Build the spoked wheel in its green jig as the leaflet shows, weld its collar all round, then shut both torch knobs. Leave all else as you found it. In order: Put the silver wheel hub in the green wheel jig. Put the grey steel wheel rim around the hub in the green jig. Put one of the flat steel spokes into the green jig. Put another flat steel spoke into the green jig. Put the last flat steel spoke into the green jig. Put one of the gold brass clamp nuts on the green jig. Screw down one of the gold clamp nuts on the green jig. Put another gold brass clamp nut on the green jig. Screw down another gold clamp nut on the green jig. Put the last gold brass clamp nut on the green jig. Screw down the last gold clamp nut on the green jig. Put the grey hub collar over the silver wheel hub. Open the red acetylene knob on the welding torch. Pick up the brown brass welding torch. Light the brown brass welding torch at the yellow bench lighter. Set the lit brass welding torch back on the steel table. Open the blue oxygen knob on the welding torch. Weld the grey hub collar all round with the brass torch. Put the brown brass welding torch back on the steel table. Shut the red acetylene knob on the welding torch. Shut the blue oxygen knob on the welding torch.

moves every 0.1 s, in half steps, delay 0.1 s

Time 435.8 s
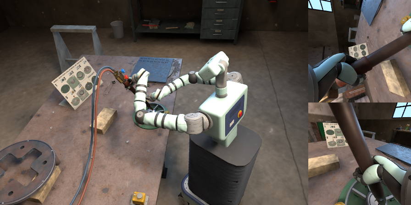C543 R455805577438576479468500595000t513538602i520540604m504535600e557761594 L436759571438576479532500405005t513469602i518448603m505455601e470751489

R504496501 L508488503t505480491i500514495m499503498
Ri495485492
hold
R506494502 L509488501t501481491i498515494m500501500
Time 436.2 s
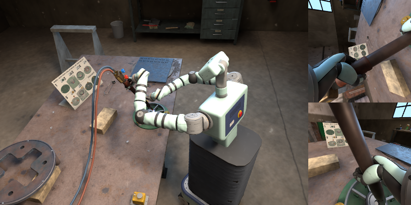C543 R455805577438576479468501595000t513538602i520540604m504535600e557761594 L436759571438576479532500405004t515469602i519449603m505456600e470751489

Ri495484491 L508488503
hold
R504494501 L509488501t500482492i499515495
L509488501
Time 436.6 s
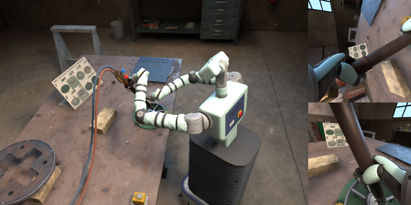C543 R455805578438576479468501595000t513538602i520541604m504535600e558761594 L436759572438576479532500405003t515468601i517449603m505456600e470751490

hold
R504494501 L508488503
Lt499482492
R504494501
